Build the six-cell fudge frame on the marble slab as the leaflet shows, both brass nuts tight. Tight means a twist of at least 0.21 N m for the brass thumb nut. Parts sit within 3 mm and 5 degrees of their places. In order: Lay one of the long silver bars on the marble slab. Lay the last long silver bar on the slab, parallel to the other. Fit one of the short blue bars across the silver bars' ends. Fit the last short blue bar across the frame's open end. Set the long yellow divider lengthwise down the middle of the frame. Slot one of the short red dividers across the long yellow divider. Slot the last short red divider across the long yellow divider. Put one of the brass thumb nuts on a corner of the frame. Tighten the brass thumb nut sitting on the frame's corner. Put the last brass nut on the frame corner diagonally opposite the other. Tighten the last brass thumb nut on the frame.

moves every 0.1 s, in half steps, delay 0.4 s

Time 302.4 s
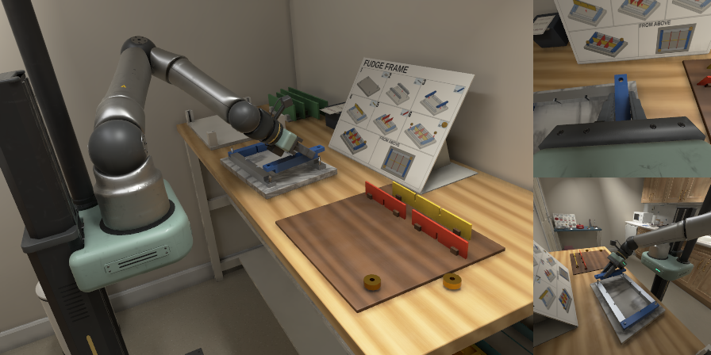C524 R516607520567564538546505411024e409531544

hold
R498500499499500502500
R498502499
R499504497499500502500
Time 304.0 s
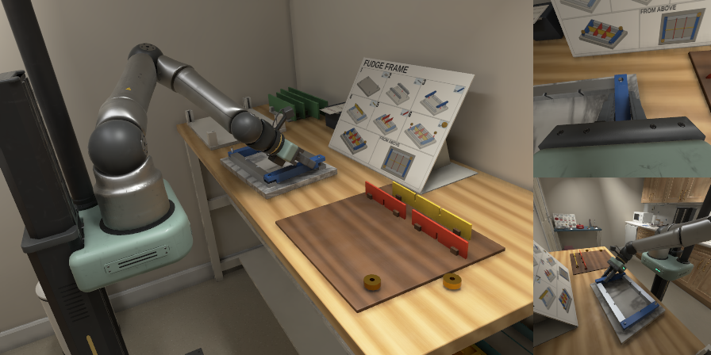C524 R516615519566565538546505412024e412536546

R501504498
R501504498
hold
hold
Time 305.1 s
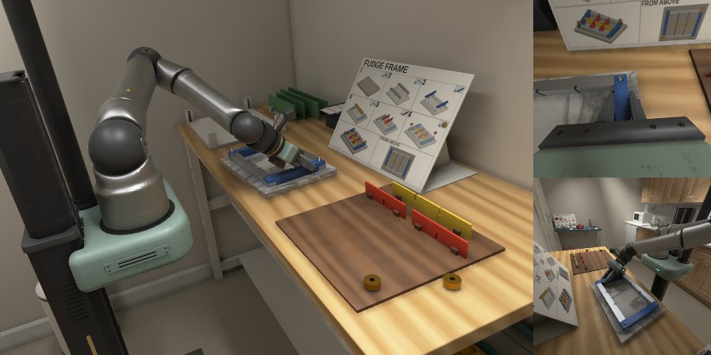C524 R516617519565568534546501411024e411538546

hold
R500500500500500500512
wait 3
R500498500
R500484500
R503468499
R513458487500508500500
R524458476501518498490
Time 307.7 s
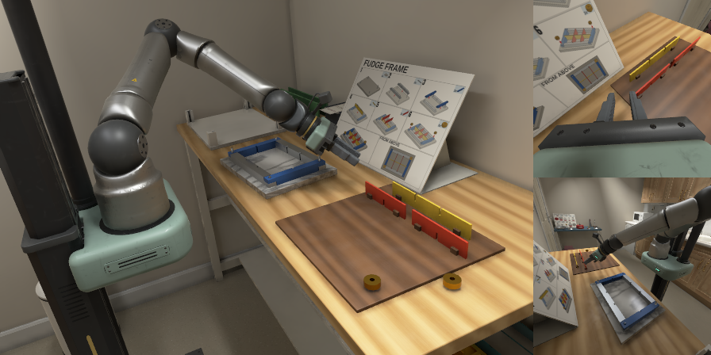C524 R545603488575562476469500405026e431521538

R538500454499534497500
R538502454499534497500
R538504454497534497500
R538504455497534497500
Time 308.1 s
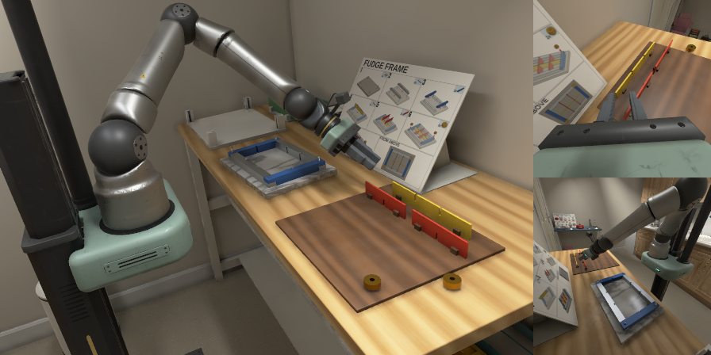C524 R554602476566559454442500418026e450512526

R538506454496534499500
R538508454498534499500e570524460
R534512459499530497500e567524456
R529516463497524497500e557526462
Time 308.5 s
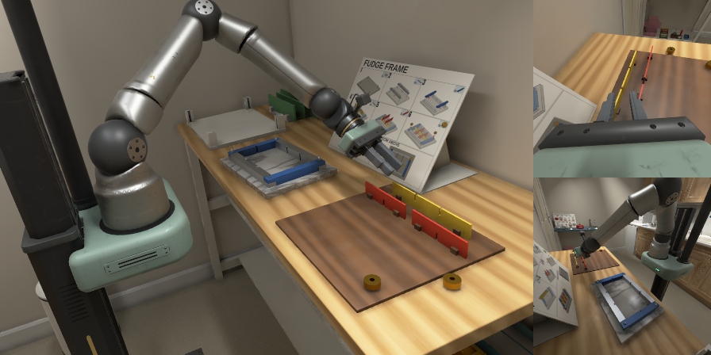C524 R562603467554558439425500434026e461513519

R520522471498516499500
R512526481500508500500
R506520489
R504512495e511506493
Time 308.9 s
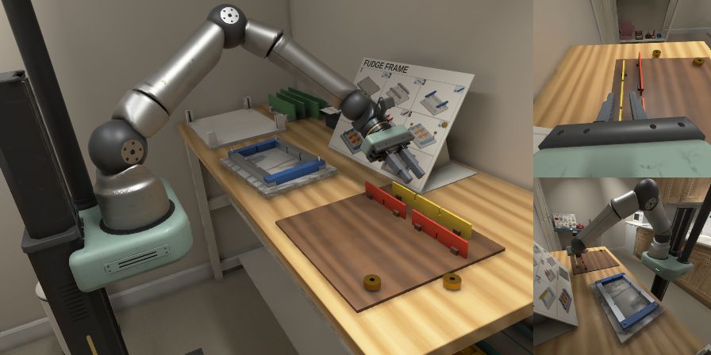C524 R570605457537556426411500455026e475518511

R501504498500500500500e507500492
hold
R499500502
hold
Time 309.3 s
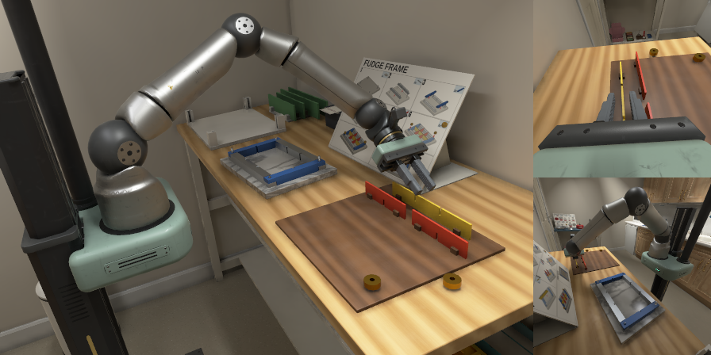C524 R573610452531555423407500462026e482523507

R501502498
R502512494
R506526487
R507530485
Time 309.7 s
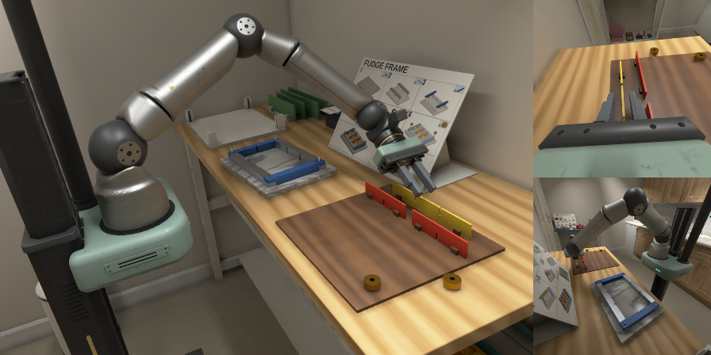C524 R573610452531555423407500463026e483523506

R506524489
R504516493
R502512494
hold
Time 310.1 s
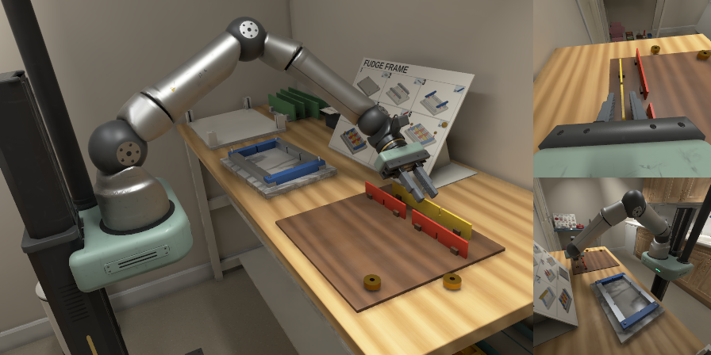C524 R574615449531555422407500463026e485527505

R500502500500500500474
hold
hold
hold
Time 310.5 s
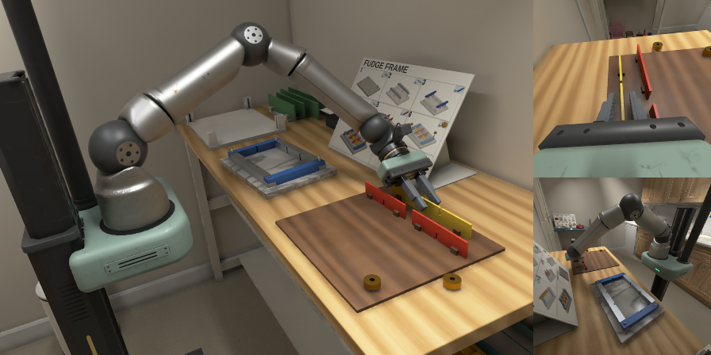C524 R574617448531555422407500463026e486528505

R500498500
R500482500
R499460502
R492440512500488500500
R481430527500472500500
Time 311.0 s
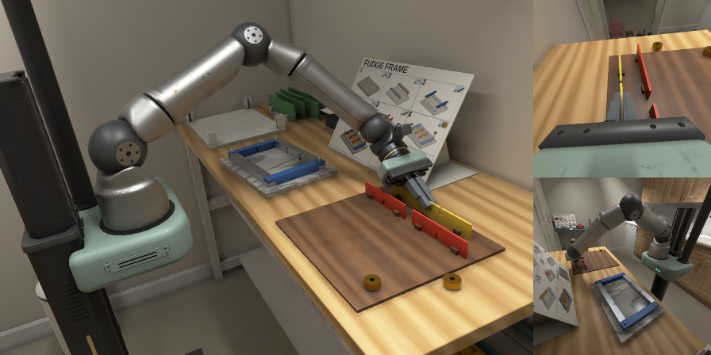C524 R574617448531555423407500463003e486529505

R466438548498452499500
R456460564498438499500e392456568
R457480560500442500500e398494582
R466494548500456500500e414538590
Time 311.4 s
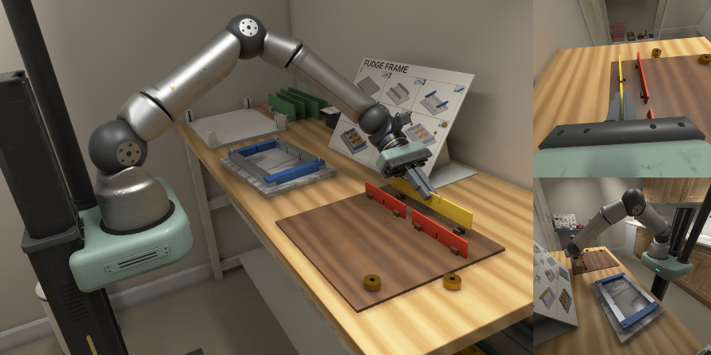C524 R574610449534555424409500459003e482522505

R471502539499462502500
R465498543499460502500e406652623
R458492558500448500500e406670602
R453490573501436498500e423642563
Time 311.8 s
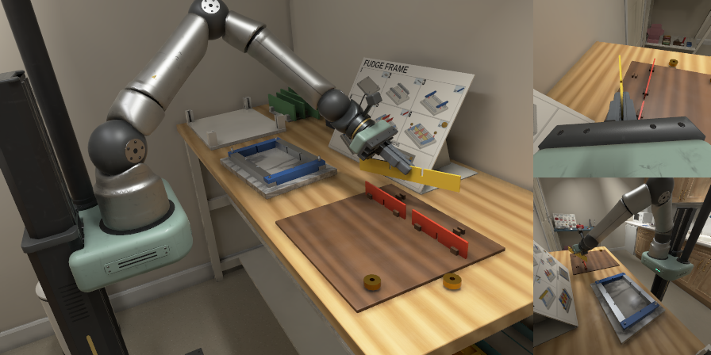C524 R565600462562554444433500426003e462512518

R447494580503430499500e448598531
R442498580503428499500e465562518
R439500579501426498500e485534508
R437500578500426500500e501514503
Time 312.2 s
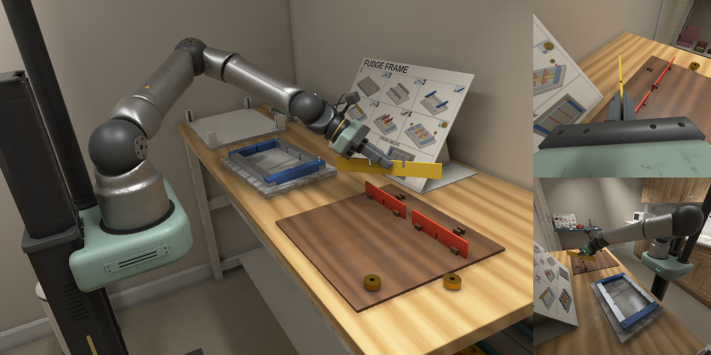C524 R557600472576556467461499408003e442540542

R434502580502426501500e518500495
R430502578502426501500e528500492
R429504576501426503500e530476493
R428504573501426503500e537434485
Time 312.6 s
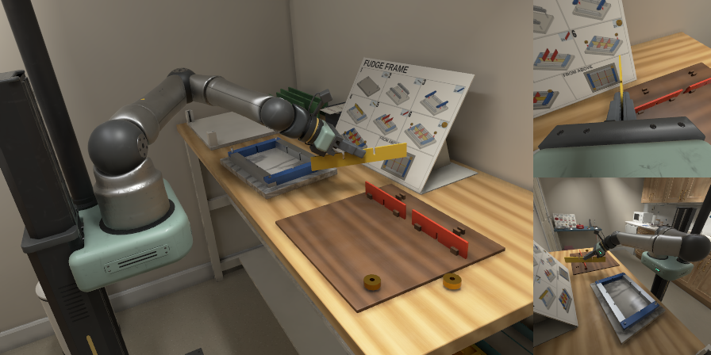C524 R545598490583554511514499401003e433556548

R426502573501426503500e538408474
R424500572501426503500e533408471
R425502570501426503500e526416471
R423502568500426500500e521426469
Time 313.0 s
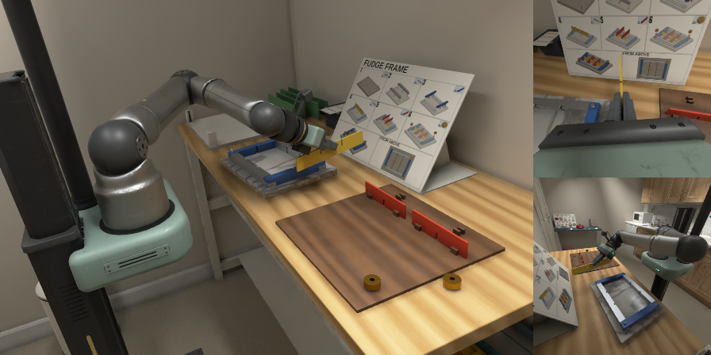C524 R530598508564555553565499424003e436556547

R421504567500426500500e514430469
R423506563501428503500e514434469
R433510556501434503500e514446471
R443512547500442500500e512460476
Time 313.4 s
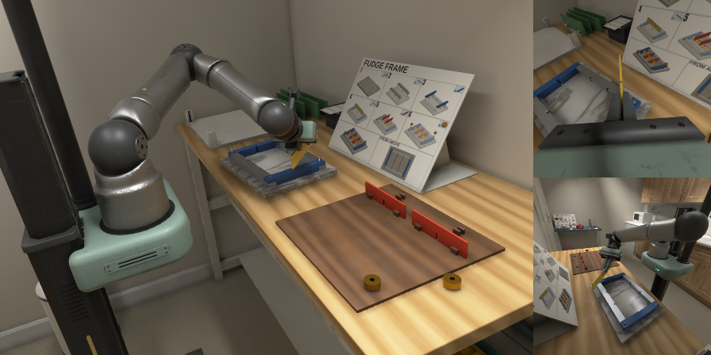C524 R513599524526555579595500469003e441538542

R455516536501456498500e510472482
R469522524500470500500e515482486
R486522512500484500500e516490488
R497518503e516494490
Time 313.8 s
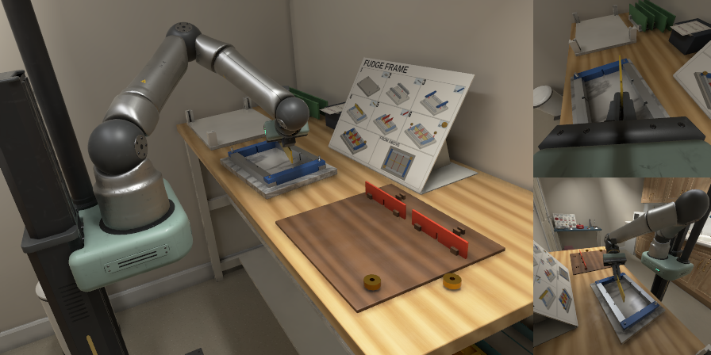C524 R497601538481555582598500522003e443525536

R500510500e514492488
R500506500e510490489
hold
hold
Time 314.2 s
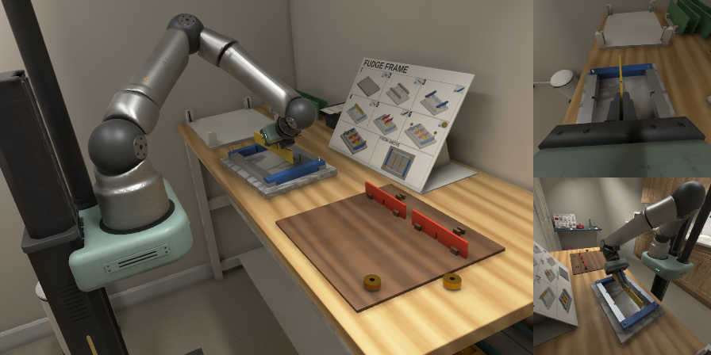C524 R489605544462555574589500545003e446520533

hold
R502502501
R502504501e509494492
R502506501499500502500e512490489
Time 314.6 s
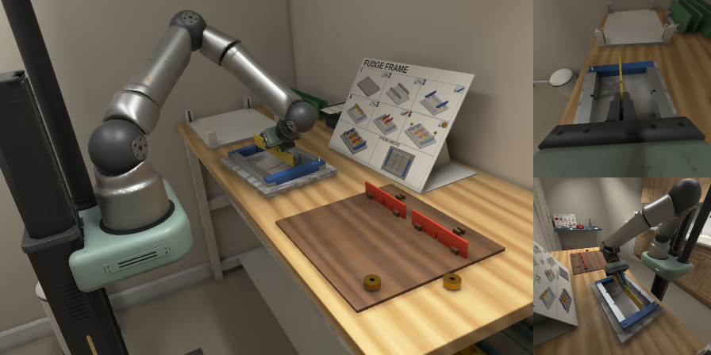C524 R489607544462555575589500545003e447519531

R501508498e511494491
R500512500e510498495
R500510500e509500497
R500510500
R500512500
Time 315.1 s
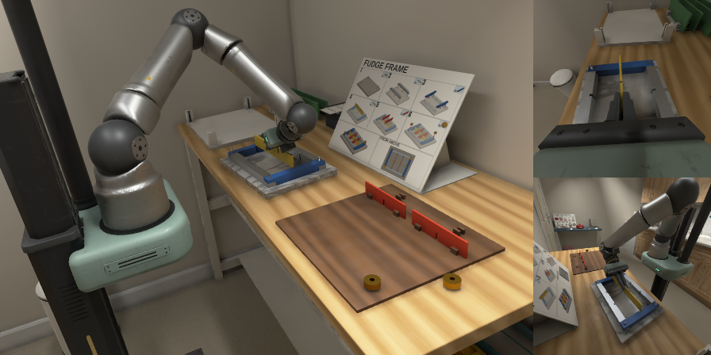C524 R490608544462555574589501545003e449518530

R500512500
R500510500
R500510500
R500512500
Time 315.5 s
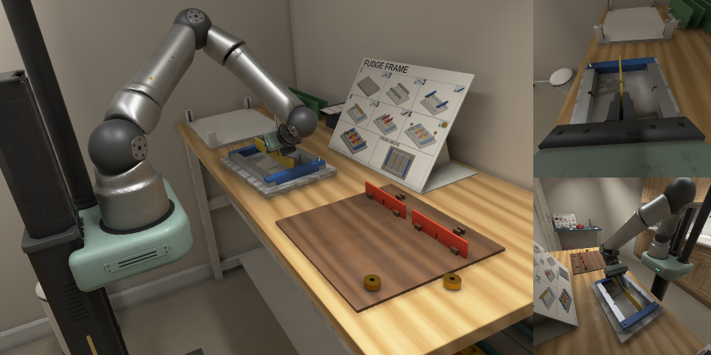C524 R490611544462555574589501545003e451518529

R500510500
R500508500
hold
R500502500
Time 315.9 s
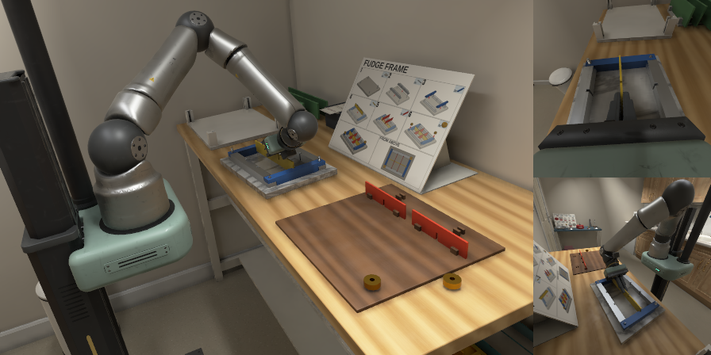C524 R490613544462555574589501545003e452520530

hold
R500502500
hold
R500502500500500500517
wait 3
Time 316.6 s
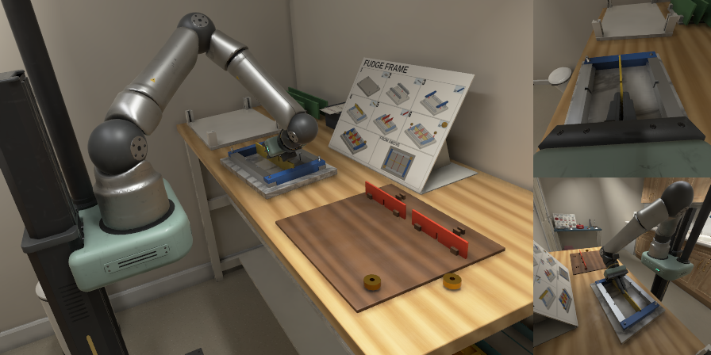C524 R490614544462555574589501545003e452521530

R501490498
R501468498
R513456485502514501500e490468484
R534462465500534500500e499468479
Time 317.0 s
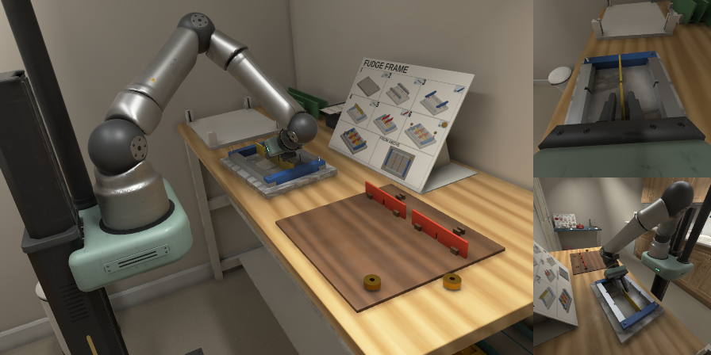C524 R490615544462555574589500545020e452521530

R556472445500550500506e509468473
R566480433500560500500e516472471
R570488428500564500500e515478473
R571492424500566500500e514482477
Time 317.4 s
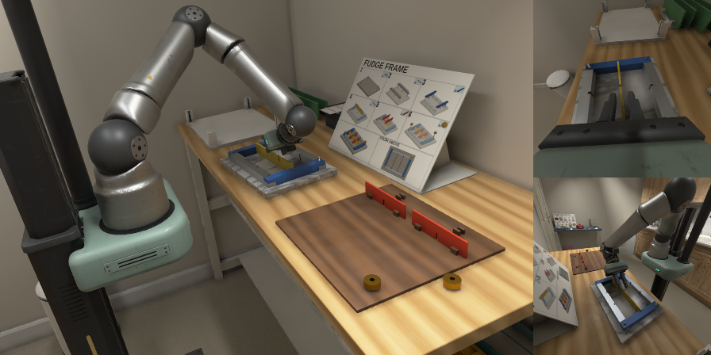C524 R493607540471555578594501534020e451514527

R570494422500566500500e512486481
R570496420500566500500e509488484
R570498420500566500500e506490487
R569498417499566497500e502492492
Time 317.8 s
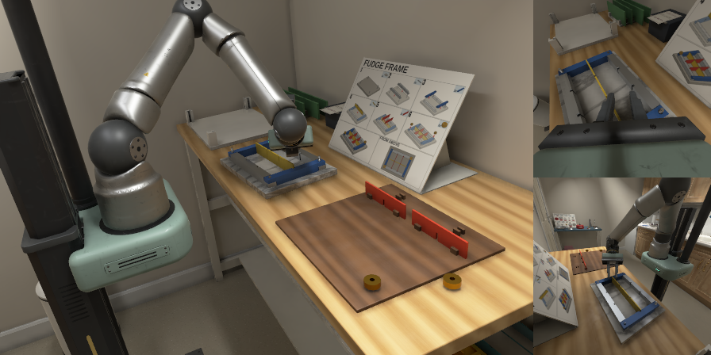C524 R508604524511555583599501486026e454509521

R568498415499568497500e497494497
R566500414500568500500e496498501
R566500414500566500500e494502504
R566498412498566499500e491506510
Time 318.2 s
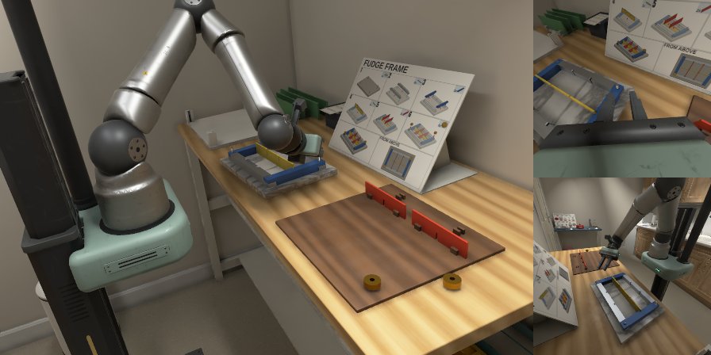C524 R521603508546555570583501445026e456507518

R563498411498566499500e491508514
R560498412500566500500e495514515
R560498412500568500500e498522520
R558498412498568499500e498546537
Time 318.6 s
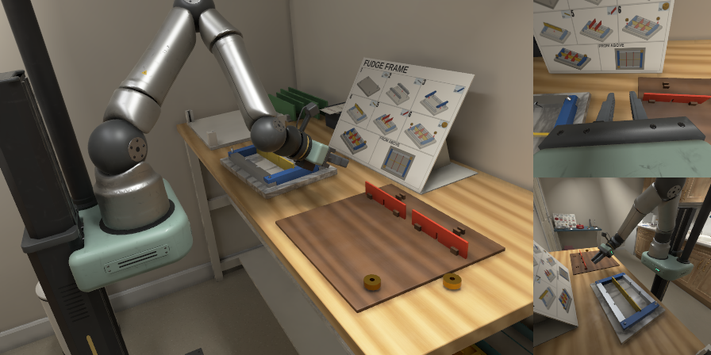C524 R537603485577555534540500408026e455507518

R556498411497566501500e505568548
R555498415498566499500e514572540
R554500412498566499500e532558517
R552502412498566499500e552534488
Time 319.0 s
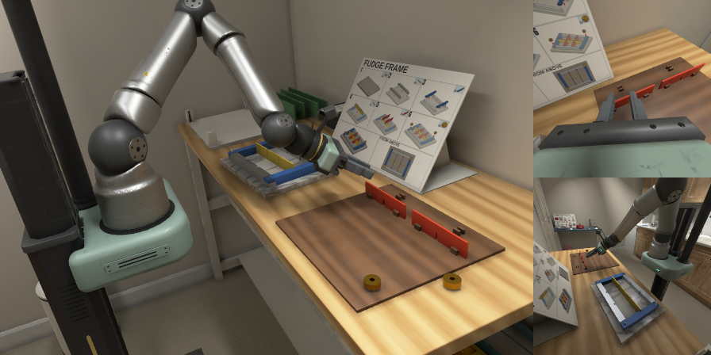C524 R548602467584555497496501400026e455509520

R552504412498566499500e568510459
R551508414499566502500e584492428
R545512420499562502500e588486411
R541508427496552499500e583492407
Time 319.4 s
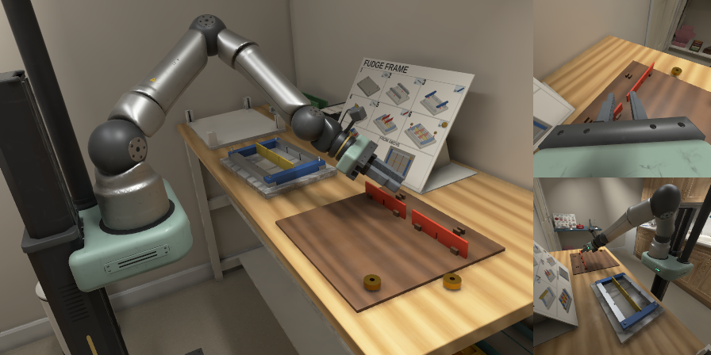C524 R559602446571555457448500415026e460523526

R529518444498538499500e567504423
R518526464500522500500e546512448
R509526480500510500500e527512469
R505518491e514508483
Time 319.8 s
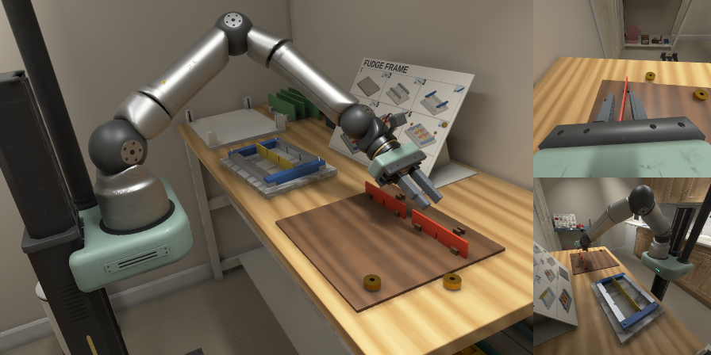C524 R569604427543555428414500449026e477522512

R503510497e506504494
R500504500
hold
hold
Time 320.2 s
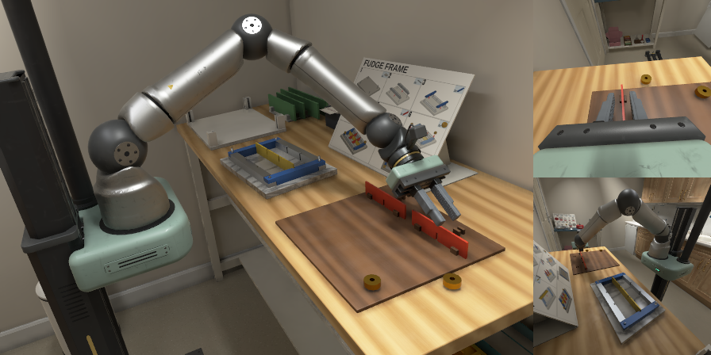C524 R572609420531554422407500463026e488524498

hold
R504514493
R506528487
R507530485
R504524489
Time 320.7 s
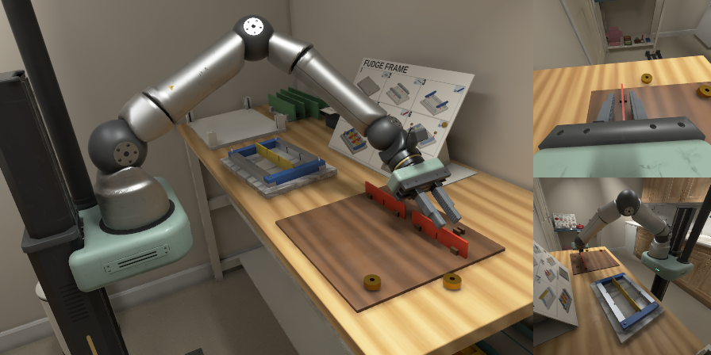C524 R572610420531554422407500463026e489524498

R502516492
R503510497
R503504499
R501502498501500498474
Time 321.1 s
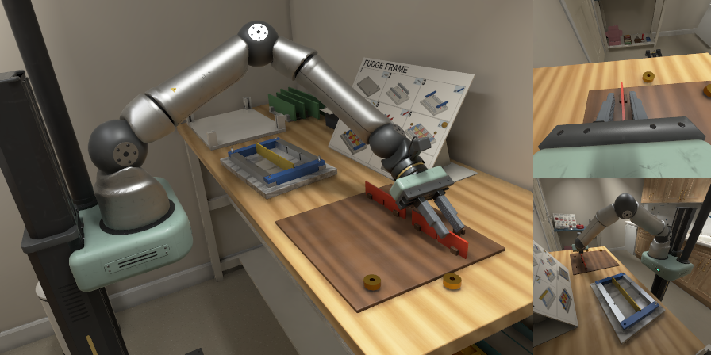C524 R573615417531554422407500463026e491528497

hold
R501502498500500500500
hold
R500502500
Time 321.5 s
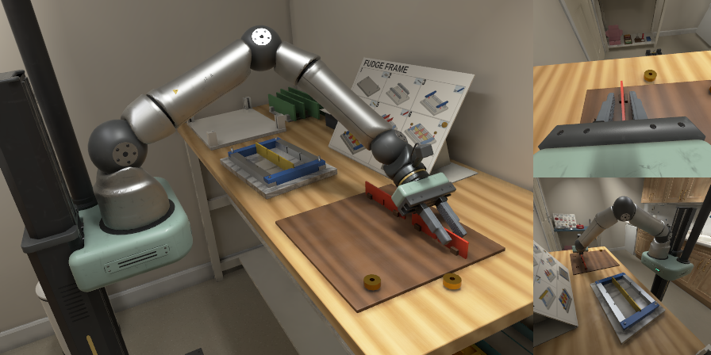C524 R574617416531554422407500463026e492530496

Re504488482
Re507476465
Re510472457
Re509472452
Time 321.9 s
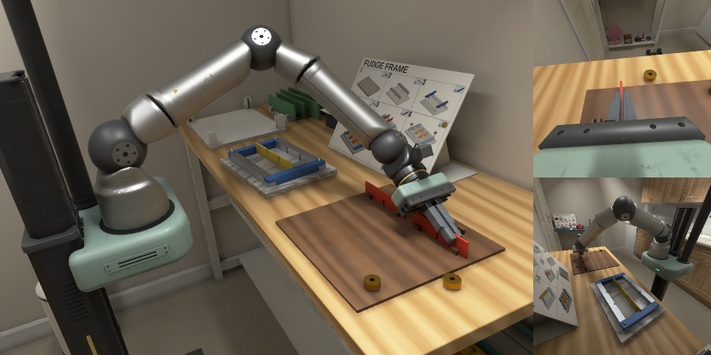C524 R574617416531555422407500463004e492530496

Re508474448
Re510476444
Re510480442
Re509482440
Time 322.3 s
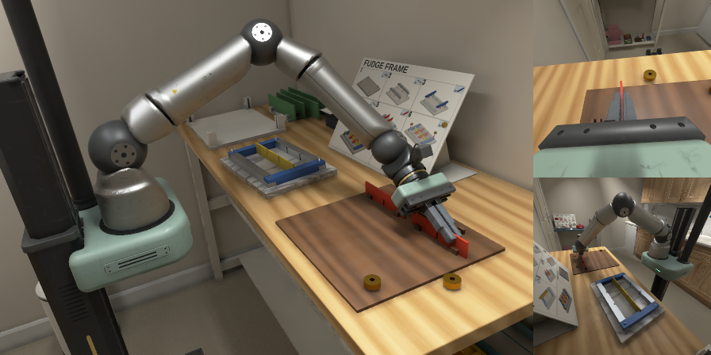C524 R574617416531555422407500463004e493526490

Re508486437
Re508490435
R501502498e509494434
Re509498434
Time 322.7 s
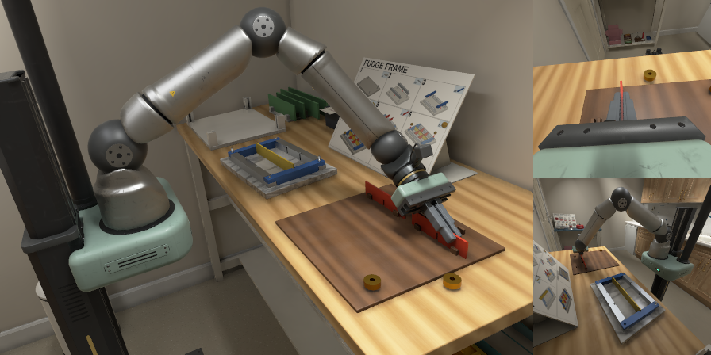C524 R574617416531555422407500463004e495520478

Re507502433
Re507508433
Re505512432
Re505516432
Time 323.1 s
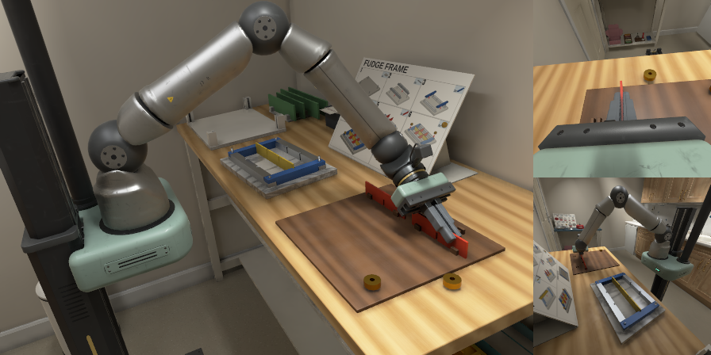C524 R574617416531555422407500463004e496517463

Re505520432
Re505524432
R501492498e500518443
R501472498e492496472
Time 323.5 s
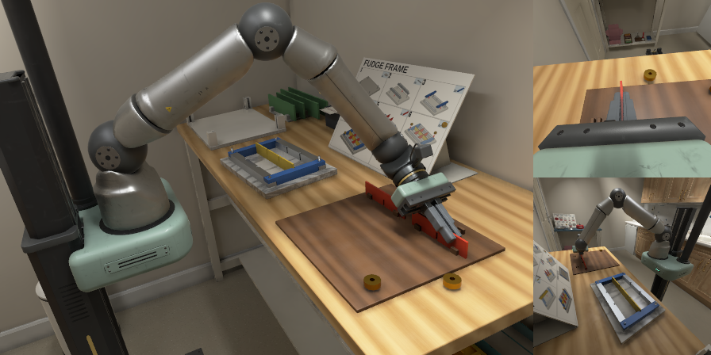C524 R574617416531555423407500463004e496518448

R498450508500498500500
R486432523500492500500
R473434546500484500500
R456448576500474500500
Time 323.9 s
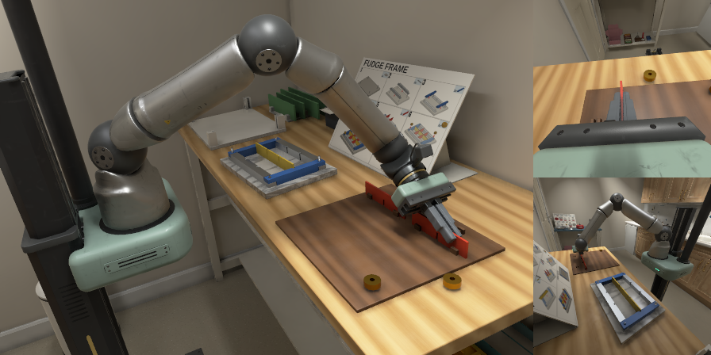C524 R574617416531555422407500463004e496522434

R446468596499466502500e458440520
R442482601499464502500
R441492603500464500500
R440498607500464500500e474470521
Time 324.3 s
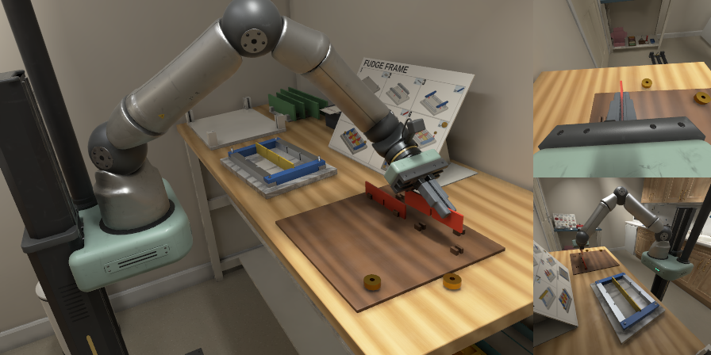C524 R571604422537554425410501456003e490511435

R440500607502464501500e481480513
R441500603502462501500e483482520
R440500607500462500500e486482529
R440500609500464500500e490486532
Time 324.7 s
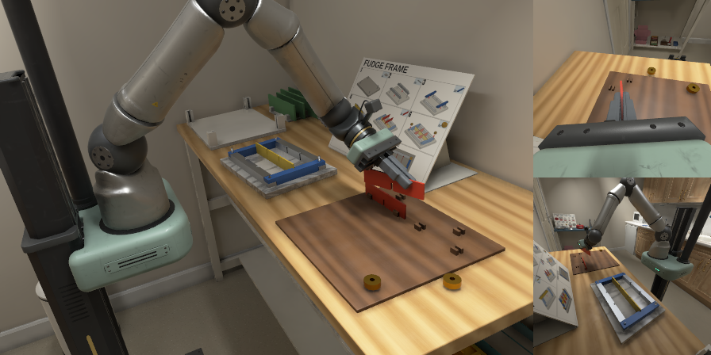C524 R559599444556554437425500434003e482499441

R440502607499464502500e491490533
R438500606499462502500e493492535
R438500608500462500500e495494536
R438500608500462500500e497498537
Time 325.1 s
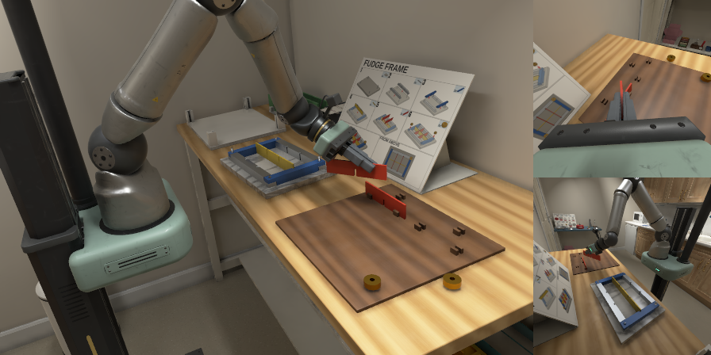C524 R546598468571554456447500415003e478495446

R436500607500464500500e498502537
R436500607500464500500e502504540
R436502607502462501500
R436502607502462501500
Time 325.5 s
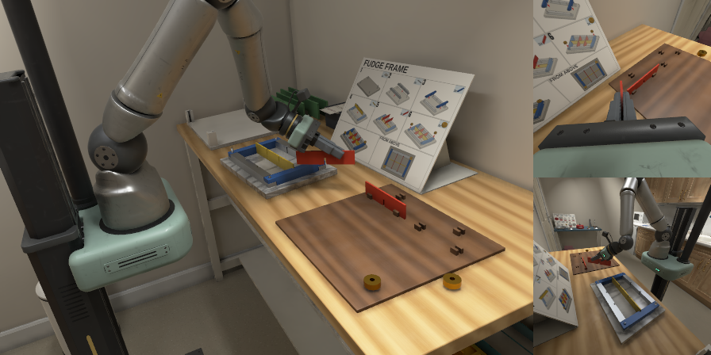C524 R533598493581555478474500404003e477493454

R434502607500462500500
R434502607500462500500
R435504603500464500500e507518542
R441508590500468500500e510522539
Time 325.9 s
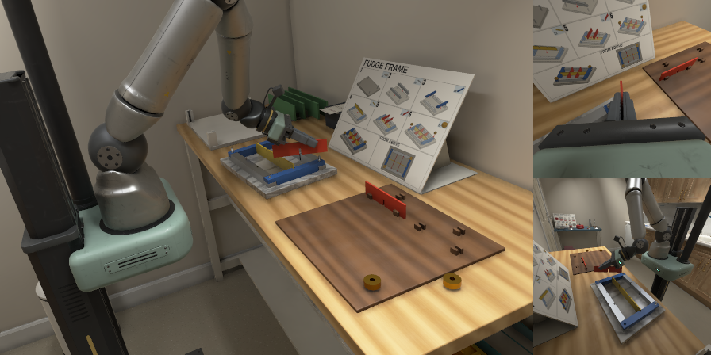C524 R519598517584555502502500400003e477494463

R453510573500474500500
R465512556500480500500
R478514537502486501500
R488516519
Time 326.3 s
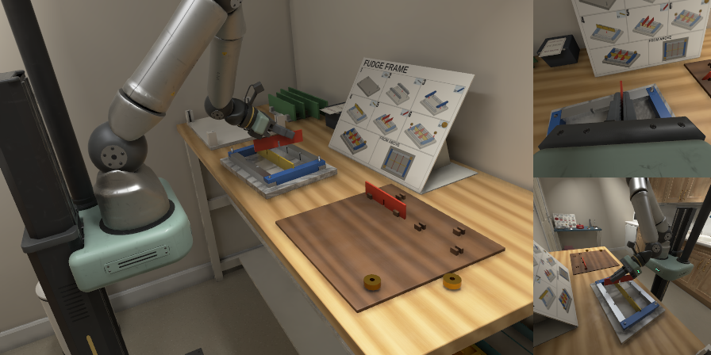C524 R503599544579554527533500406003e478498476

R496514505499498502500
R499508502
R500504500500500500500
hold
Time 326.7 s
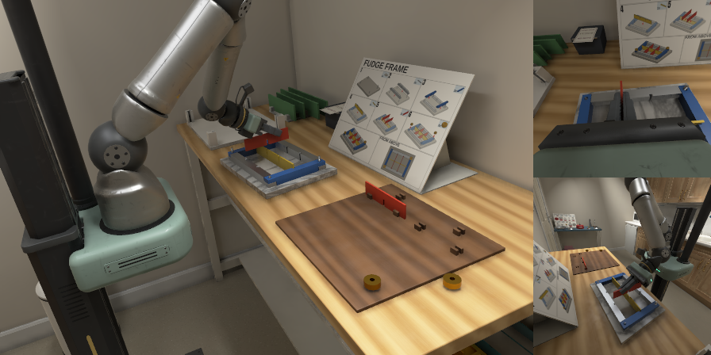C524 R497602555575554538545500411003e480501480

hold
hold
R501502498
R499506497
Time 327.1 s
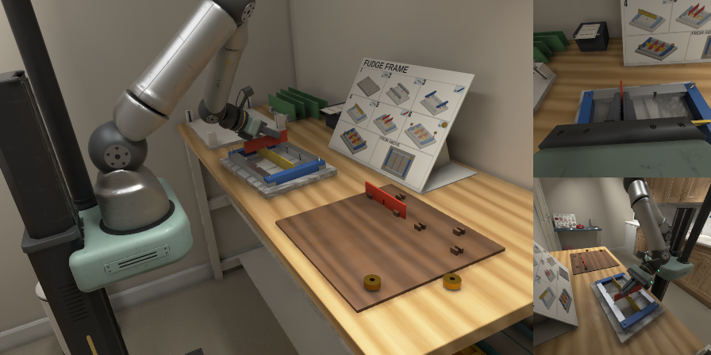C524 R496604556574555538546500411003e481503482

R499508497
R500510500
R500510500
R500510500
R501512498
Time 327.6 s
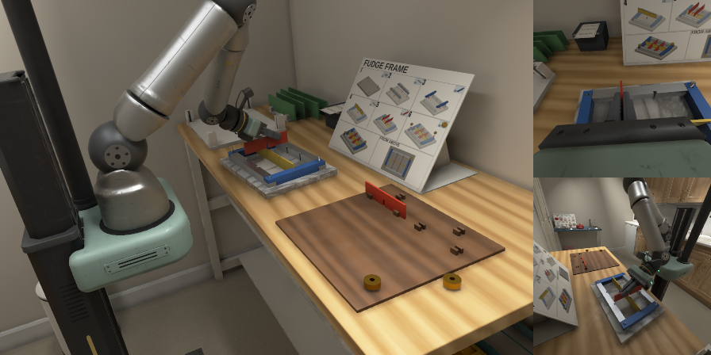C524 R496605555574555538546500411003e481503482

R501512498
R500510500
R499510502
R499512502
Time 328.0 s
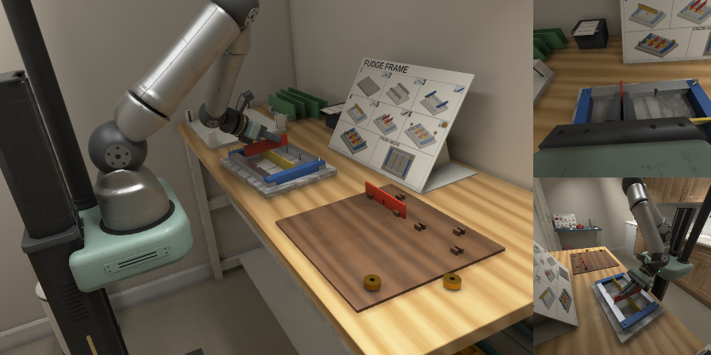C524 R496607555574555538546500411003e482505483

R500512500
R500510500
R500510500
R501512498
